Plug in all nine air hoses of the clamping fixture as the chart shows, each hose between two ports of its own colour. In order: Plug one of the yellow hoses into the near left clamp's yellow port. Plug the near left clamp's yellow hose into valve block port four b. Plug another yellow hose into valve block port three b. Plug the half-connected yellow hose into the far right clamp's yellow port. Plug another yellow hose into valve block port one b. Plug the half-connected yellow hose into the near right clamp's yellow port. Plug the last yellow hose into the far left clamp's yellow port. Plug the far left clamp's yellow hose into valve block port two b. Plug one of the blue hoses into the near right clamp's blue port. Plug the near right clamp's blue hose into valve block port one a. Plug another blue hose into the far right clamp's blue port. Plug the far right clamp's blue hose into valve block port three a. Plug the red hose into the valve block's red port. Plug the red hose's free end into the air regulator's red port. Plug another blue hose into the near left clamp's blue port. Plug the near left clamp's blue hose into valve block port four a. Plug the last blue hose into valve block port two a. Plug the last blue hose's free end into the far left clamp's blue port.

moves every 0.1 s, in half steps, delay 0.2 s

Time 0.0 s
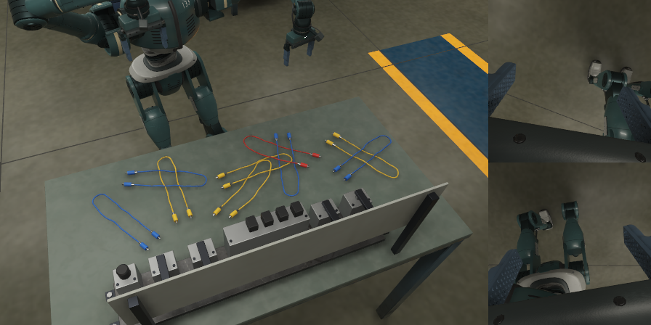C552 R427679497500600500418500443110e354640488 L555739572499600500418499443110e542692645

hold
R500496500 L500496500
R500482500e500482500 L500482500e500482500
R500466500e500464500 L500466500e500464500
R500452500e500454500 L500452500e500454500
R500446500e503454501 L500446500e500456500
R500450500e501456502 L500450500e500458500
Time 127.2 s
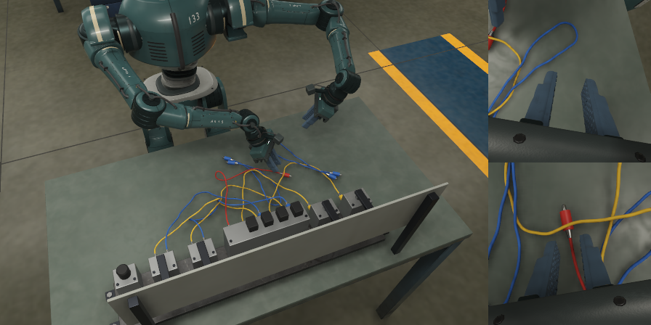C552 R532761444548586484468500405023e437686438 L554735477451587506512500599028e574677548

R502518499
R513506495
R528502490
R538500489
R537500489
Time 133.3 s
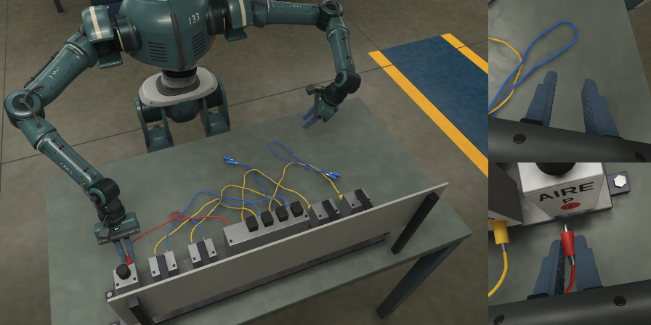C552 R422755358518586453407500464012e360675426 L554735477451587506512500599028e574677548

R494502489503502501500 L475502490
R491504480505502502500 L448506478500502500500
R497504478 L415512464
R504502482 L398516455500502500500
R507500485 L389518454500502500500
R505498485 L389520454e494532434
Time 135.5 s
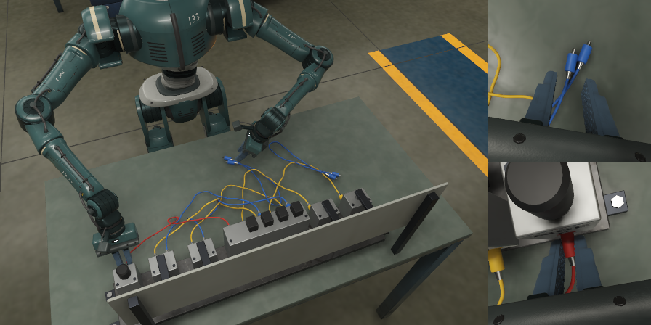C552 R423756351516588456407499465012e367677424 L498753455451587508516500599028e565699514

hold
hold
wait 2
L499498503
hold
L499498503
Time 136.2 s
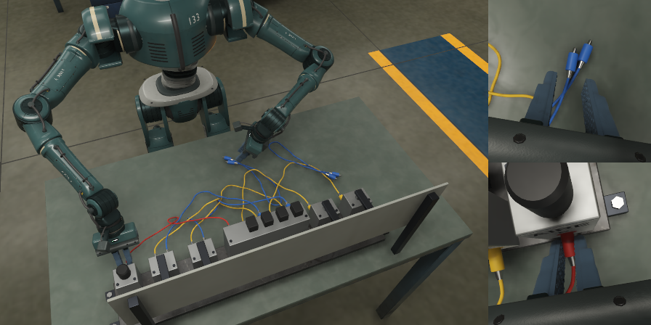C552 R423756351517588455407500464012e365676424 L498753455451587509517500599028e565699514

hold
hold
L477508502500500500495
L456516501
L441520500498502501500
L442520499e479516471
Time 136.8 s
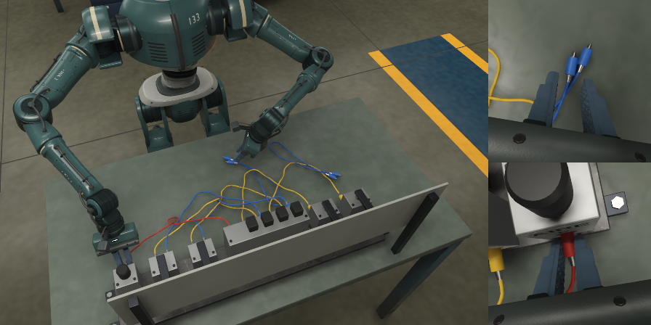C552 R423756351517588455407500464012e365676424 L493754455451586509517499599023e563701512

L445520500
L449520499
L466530501
L488538502
L501530502
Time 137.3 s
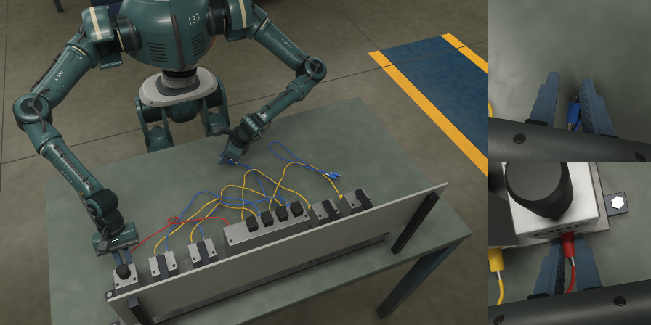C552 R423756351517587455407500464012e365676424 L480760455450586509517500599023e558705506

L501516502
L501506510
L503502520
L504500524
L505500521499500498503
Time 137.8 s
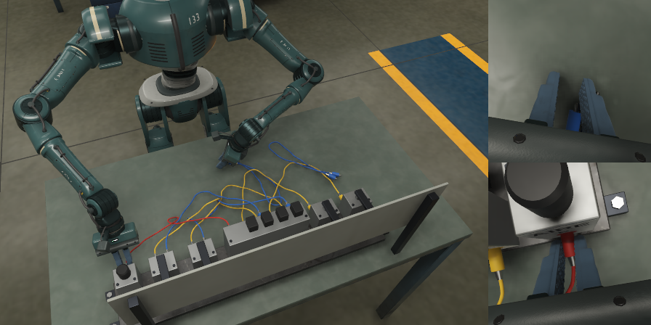C552 R423756351517588455407500464012e365676424 L481765457450586508517500599023e558707508

L517500511
L530500500
L534500494
L532498493
L530498494
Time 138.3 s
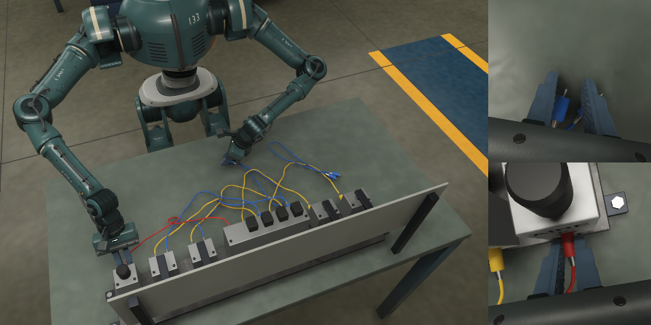C552 R423756351517587455407500464012e365676424 L486765459451587508517500599026e560706511

L528498495500500500497
hold
L504500499
hold
hold
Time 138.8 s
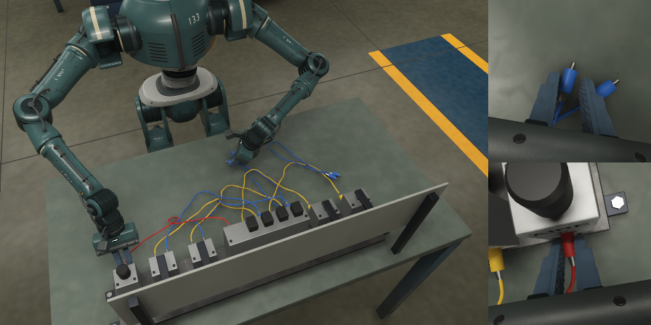C552 R423756351517587455407500464012e365676424 L491765457451587508517500599023e562704513

hold
hold
hold
R498496507500500500516 L500500500500512500500
L501500497500522500500
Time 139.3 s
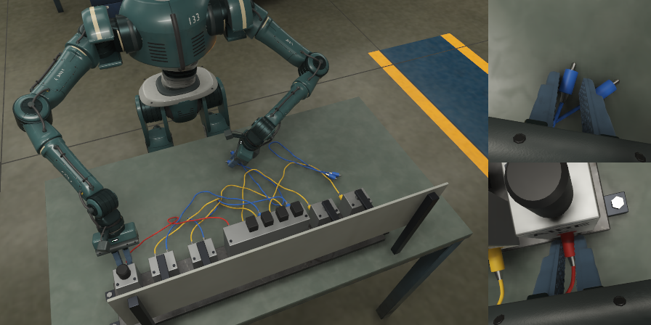C552 R423756351517587455407500464012e365676424 L491765457451587508517500599023e562704512

L501500497500518500500
R498498501 L499502498502508499477
R494476513
R487448530
R476426557 L500498500
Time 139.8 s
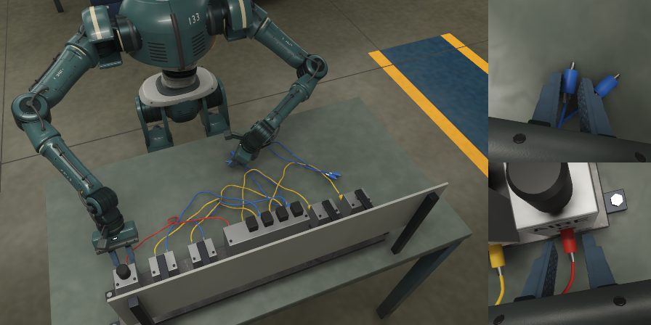C552 R422754353517588455407500464028e363675425 L491765457452587514528500596014e560705509

R466420580e418456537
R458428599e412462552
R457444606e418476556 L502496499498498501500
R462466596e432490553 L505474496498492501500
R471480574 L509454495500488500500
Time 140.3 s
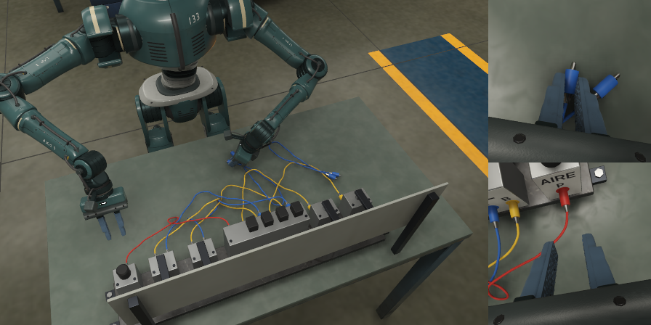C552 R414736374517587454407500464028e343666436 L491765457452587514527500596012e560704510

R484494544 L507462495500490500500
hold
hold
hold
hold
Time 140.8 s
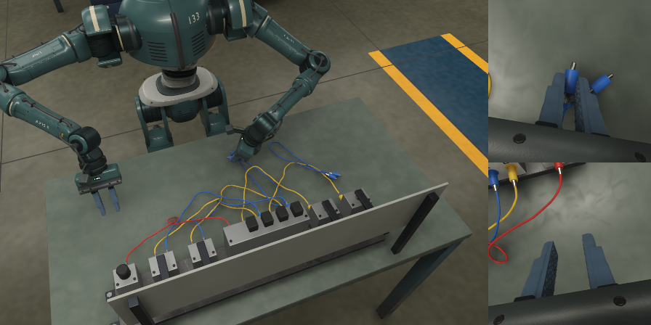C552 R410733384517587455407500464028e336665442 L492758456451587510521500598012e562702511

hold
L524472485501472497500
L549444470501444497500
L568440459500430500500
L574456457498428501500
L576474457498428501500e523470543
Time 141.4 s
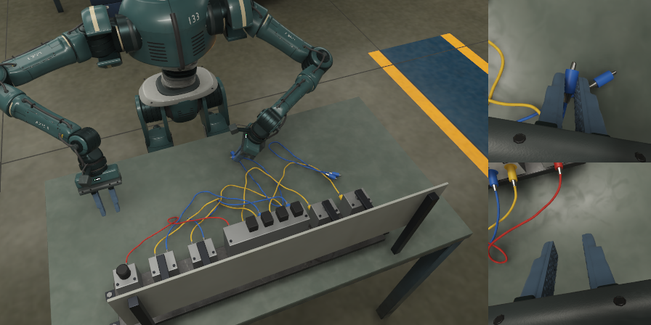C552 R410733384517588455407500464028e336665442 L499751452451587498496500600012e567697517

L578482456498428501500
L580488455500428500500
L580494455500426500500
L578500458498426501500
L580504457498426501500
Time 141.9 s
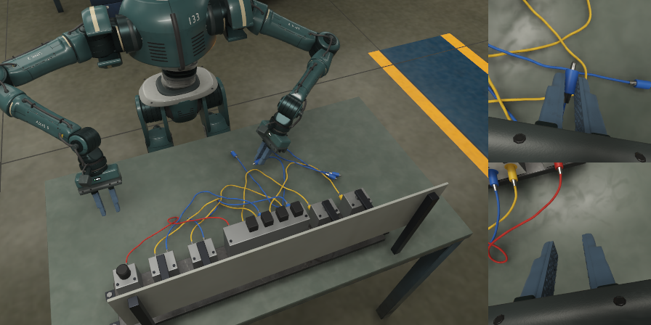C552 R410733384517588455407500464028e336666442 L518745440462587469436499577012e571692526

L580506457500428500500
L580508455499428498500
L580514457499426498500
L582518455497426499500
L583524452498428501500
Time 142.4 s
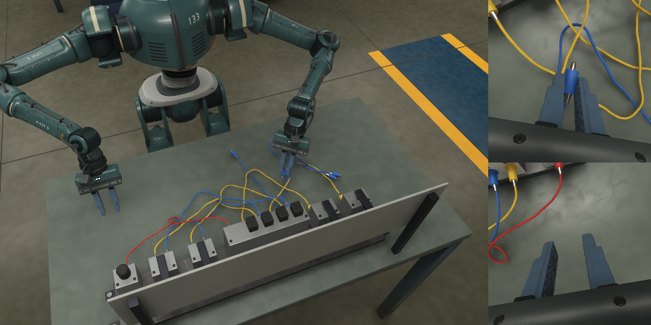C552 R410733384517588455407500464028e336666442 L539747429489587452403500523012e570693525

L580528449500434500500e480520450
L564532452499450498500e479516446
L545530459499466498500
L523520475
L507508491500494500500
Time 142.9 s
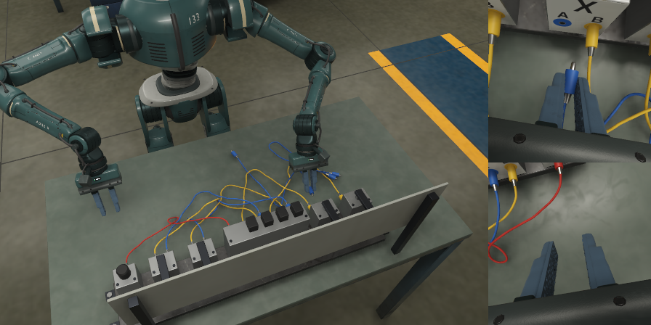C552 R410733384517588455407500464028e336666442 L558754416516587453405500468012e565698514

hold
L498500501
hold
hold
hold
L499500498
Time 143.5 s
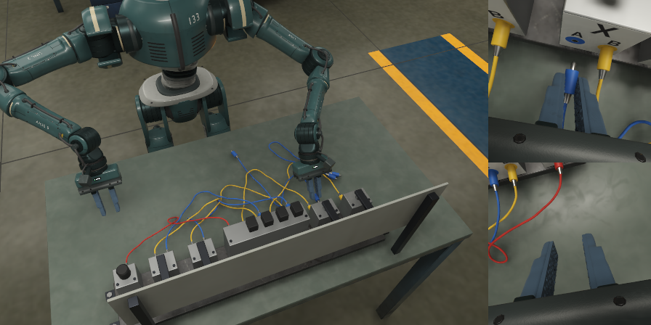C552 R410733384517588455407500464028e336666442 L560755414518587454407500463012e564699512

hold
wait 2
L509502490
L517504481
L516502480
L510500482
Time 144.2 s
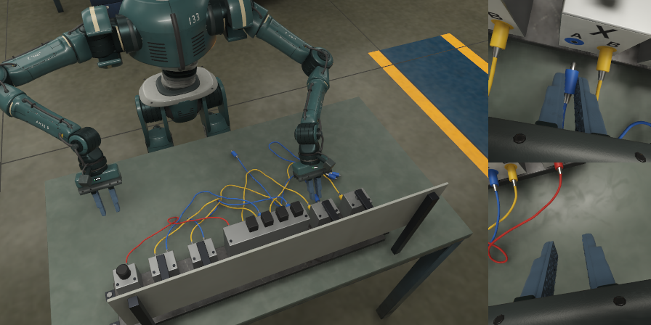C552 R410733384517588455407500464028e336666442 L560756413518587454407500463012e564699511

L507498485
L505500485
L505500483
L510500480
L512500475497500499500
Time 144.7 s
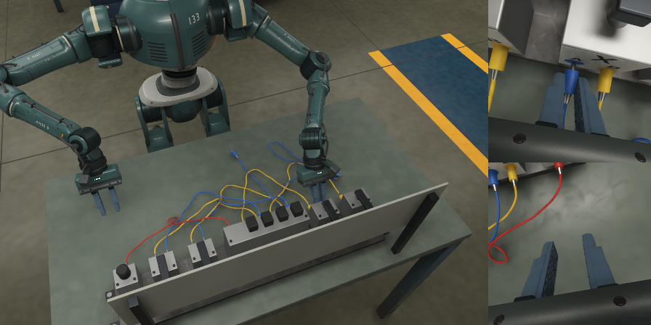C552 R410733384517587455407500464028e336666442 L563756408518587454407500463012e562699507

L512502473
L512500475
hold
hold
L509500482
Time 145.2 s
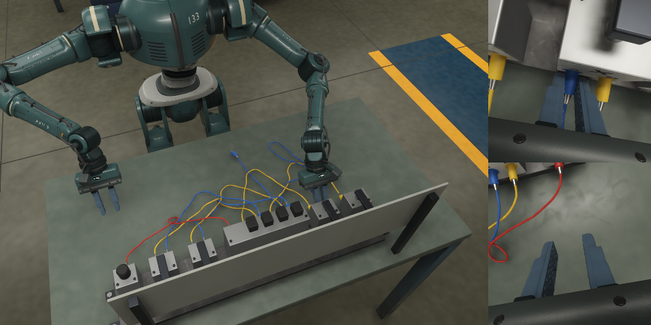C552 R410733384517587455407500464028e336666442 L564756406517588455407500464012e561699504

L504500494
L499500504
L498500507
hold
hold
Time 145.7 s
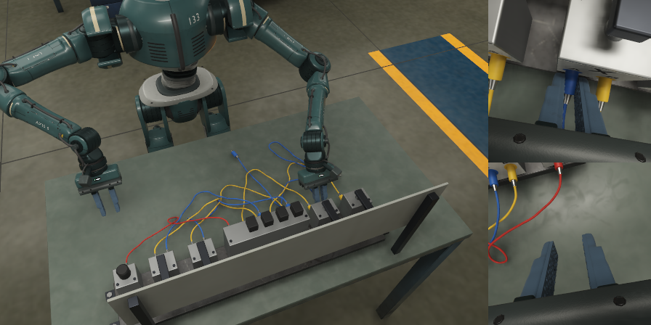C552 R410733383517588455407500464028e336666442 L564756406518587453407500464012e561700506

hold
R519500517500486500500 L498498505502500499516
R542502534500468500500
R565502552500450500500
R577504558500436500500e516494486 L501498504
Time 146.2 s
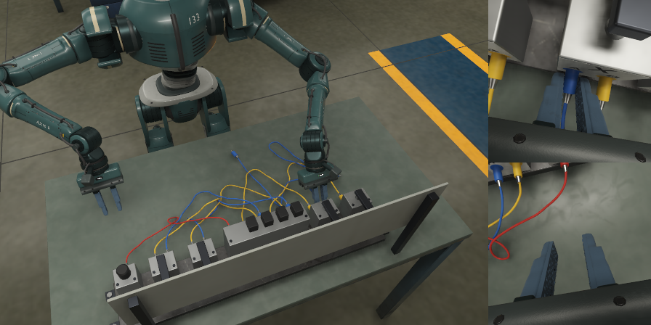C552 R414733387522588457411500455028e336666442 L563756407518587453407500464024e562700507

R581506563500428500500e519494483 L500478513500496500500
R577506562500428500500e524494479 L500454525500488500500
R573506563502428499500e529496475 L508432546498472501500e513484512
R570504562501426497500e535496473 L519426566498456501500e527470539
R567506559499426498500e539500472 L532438580498446501500
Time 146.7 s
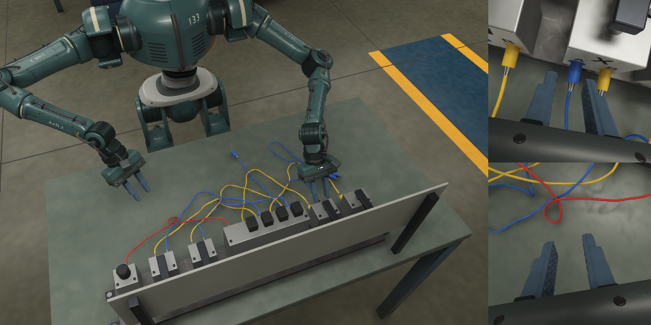C552 R434735402542588477453500412028e342665437 L564747412523587455411500455028e564697511

R565506558499426498500e546504469 L545448586500442500500e517478526
R562506557500424500500e554506466 L554464587500440500500e519482542
R560506555500424500500e558512467 L561478591500440500500
R560504555499426498500e563516467 L568486591500444500500
R558506556501426497500e574518468 L568494591500448500500
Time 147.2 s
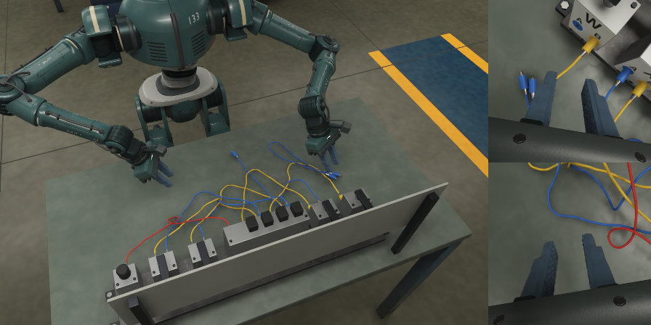C552 R451736417547588509518500402028e355666428 L576735434542586471444500417028e571691523

R555508555502424499500e579518470 L559502577502460499500
R555508555500424500500e586522474 L548504558503476501500
R555508553499426498500e592518478 L526504531501490502500
R553510554499426498500 L511502513500496500500
R552512552500424500500
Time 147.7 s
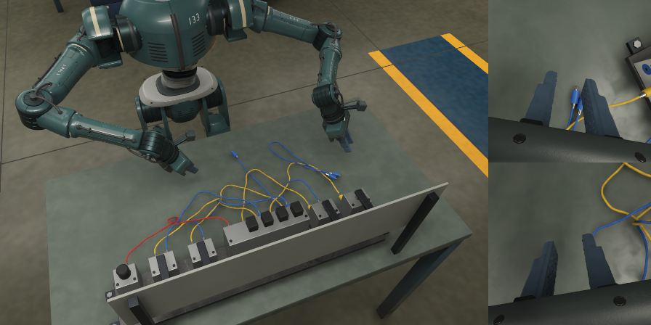C552 R466738431532587537575500434028e376671421 L589735451548587485471500404028e573687533

R554510551500426500500
R554514551500426500500e618518510
R556514552499428498500e621514519
R558516552499428498500e625514530
R561522553500428500500e628520544
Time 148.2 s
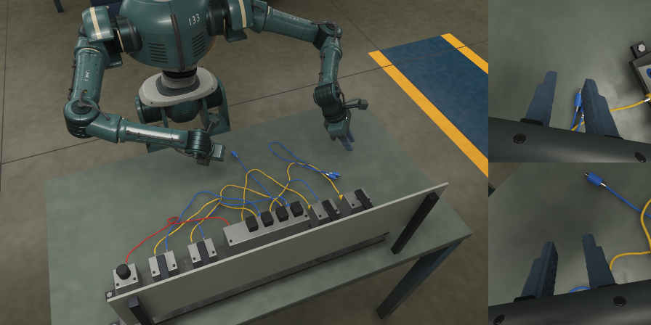C552 R480741445502587549600500495028e406676421 L589735451548586486471500404028e573687533

R563526552500428500500e627522560
R562532550500432500500e625522573
R551538542500448500500e597520570
R535540528499468498500
R519528512499484498500
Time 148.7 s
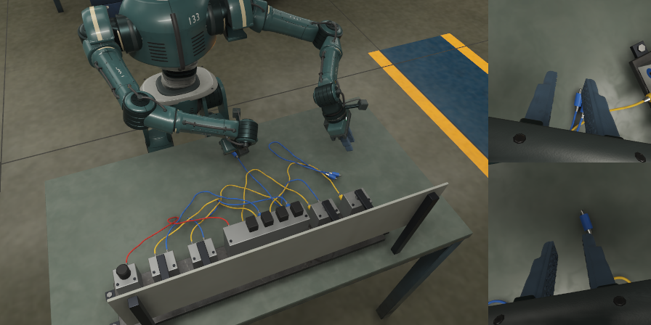C552 R495749458473586543585500552028e438681437 L589735451548587486471500404028e573687533

hold
hold
R500500500
R501504502
R497526510
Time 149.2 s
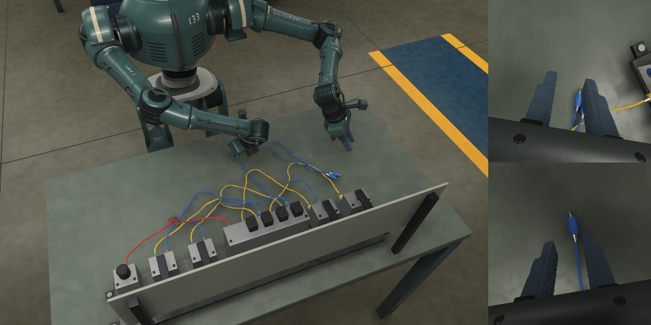C552 R498752459471587540581500558028e442684441 L589735451548587486471500404028e573687533

R494548519500502500500
R489554523
R486546522
R487534517
R491522512
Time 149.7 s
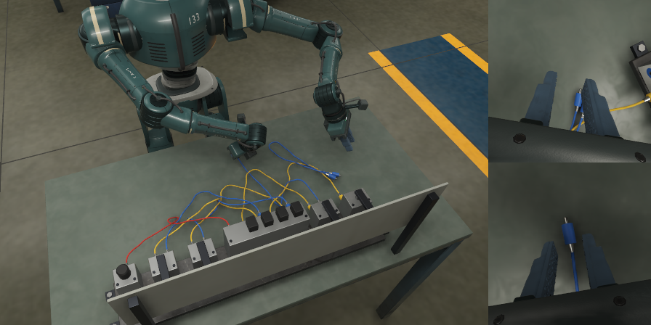C552 R496762463471587541582500558028e441690442 L589735451548587486471500404028e573687533

R496512506
R499508503502500499472
hold
hold
hold
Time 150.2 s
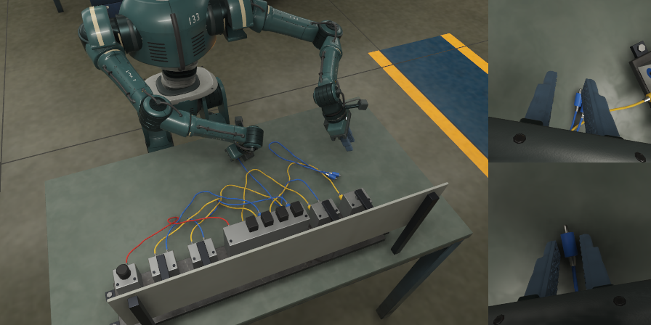C552 R495766465472587541582499557014e440692442 L589735451548587486471500404028e573687533

hold
hold
R500496500
R501476497498508501500
R502454493498520501500e482472472
R505442485500542500500e464464458
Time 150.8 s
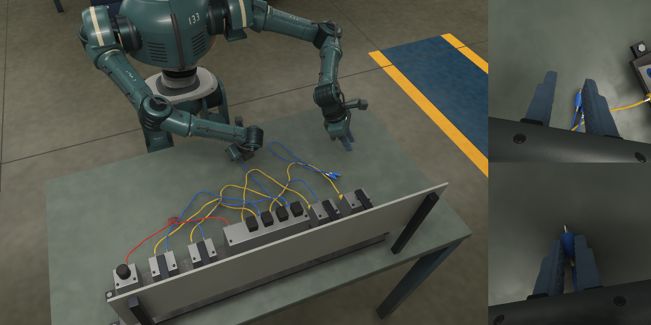C552 R495764465472587541583500556013e439691441 L589735451548587486471500404028e573687533

R507440477503562501500e449464450
R510444467503572501500
R510450463500574500500
R511458458500574500500
R512464456500574500500e439472466
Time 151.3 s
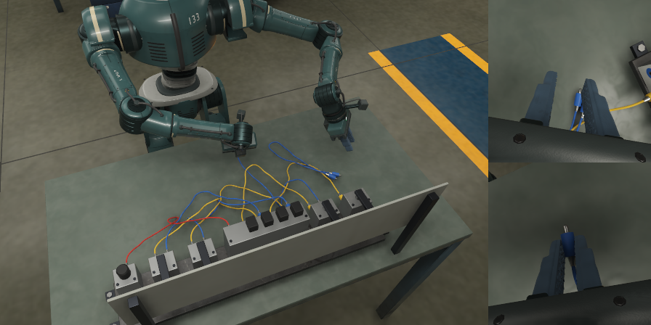C552 R497750458497587550600500507013e426683430 L589735451548587486471500404028e573687533

R513470451500574500500
R512476449501574502500
R511478447500576500500
R511482447500574500500e454466484
R510484444500574500500e464462487
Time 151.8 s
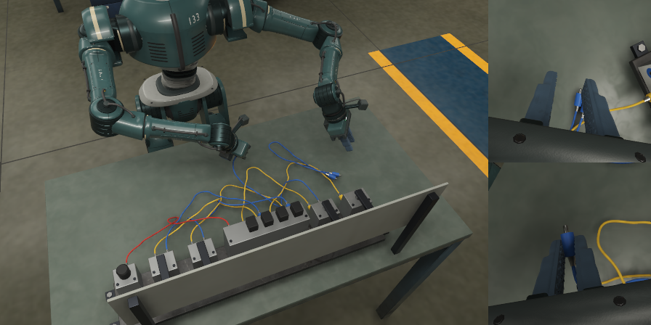C552 R500743447525587543586500449013e414678424 L589735451548587486471500404028e573687533

R508486444500574500500e476458491
R507488442500574500500e479456495
R507490440500574500500e491448499
R504494439501576502500
R506494439501576502500
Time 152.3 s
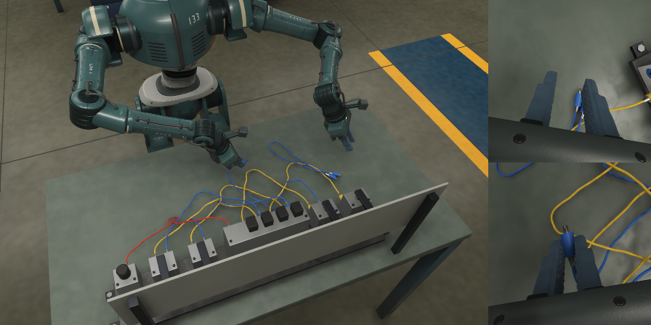C552 R502739431548586515530499405013e405665421 L589735451548587486471500404028e573687533

R506494439501576502500
R504496437500576500500
R501498436500576500500
R500500434500576500500e536484513
R502502434500576500500e543492515
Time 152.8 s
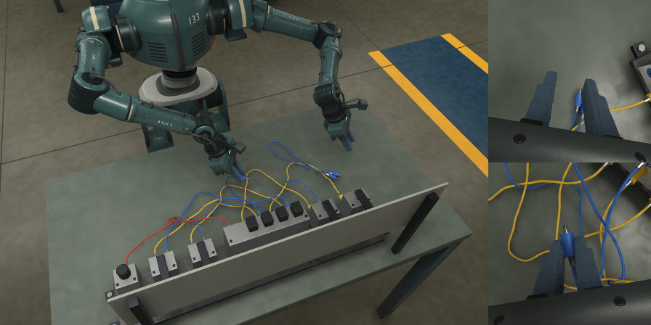C552 R503737415547587482464500407013e410655423 L589735451548587486471500404028e573687533

R504506433498576501500e546504516
R503510431500576500500e552520516
R503516431500570500500e553528518
R504520439500556500500e548534517
R507522453500536500500e539536514
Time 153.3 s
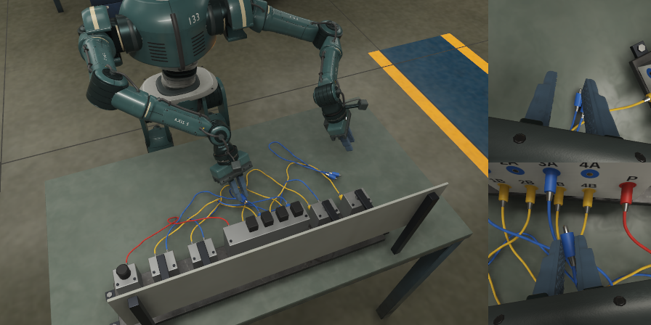C552 R503739397526587457414500448013e422658427 L589735451548587486471500404028e573687533

R505514473500518500500e522522509
hold
hold
R498500501
R499500498 L497502497
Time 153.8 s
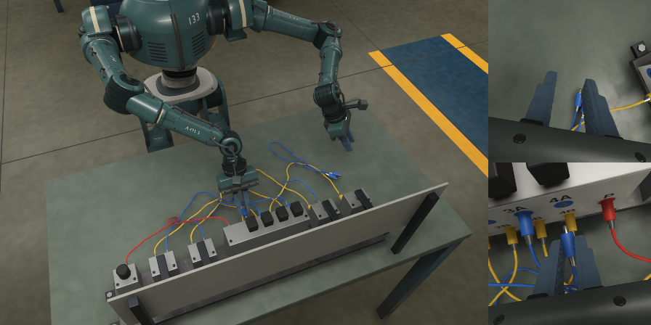C552 R504742391518587454407500464013e428662429 L589735451548587486471500404028e573687533

R502502487498502501500 L478514491
R505502477496502499500 L455530482
R507504477 L431552471
R508502480 L419566467
R507500485 L431568471
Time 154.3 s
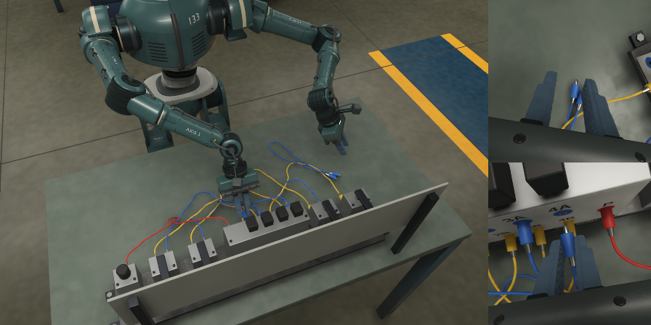C552 R505743387518586452406499465013e428664429 L581741448548587486471500404028e571691529

R507498485 L455556482
R507500485 L478534493
R507498478 L493514498
R510498473
R511498471
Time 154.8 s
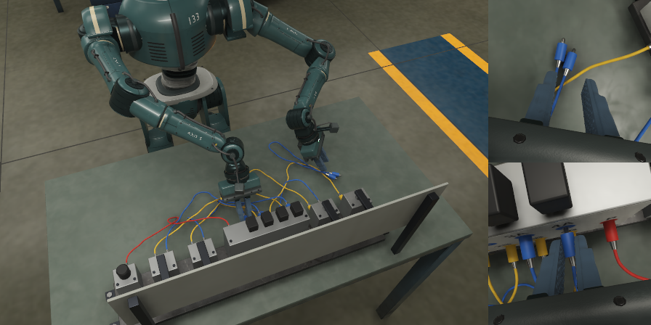C552 R506743384517586453406499465013e430667430 L570752444548587486471500404028e567699522

hold
R507498478
L501502497
hold
hold
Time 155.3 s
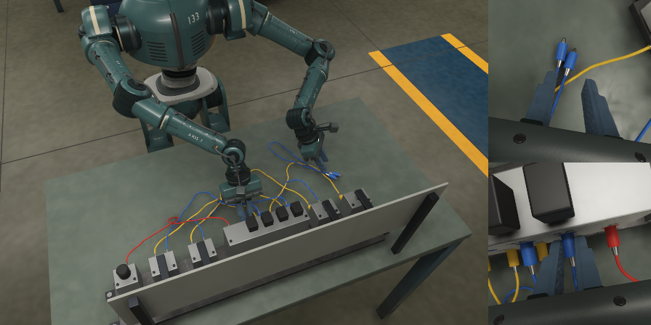C552 R506743383517587454406499465013e431668431 L570752444548587486471500404028e567699522

hold
hold
R506498481
R504498492
R499498503
R498498505
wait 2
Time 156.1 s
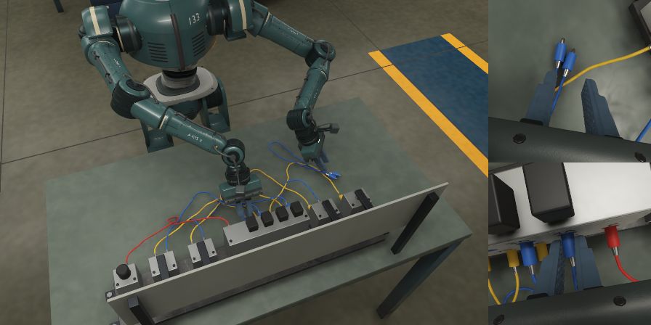C552 R506743383518586452406500465013e430667430 L571753443548587486471500404028e568699522

hold
hold
hold
L499498503
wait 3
L518508492500504506495
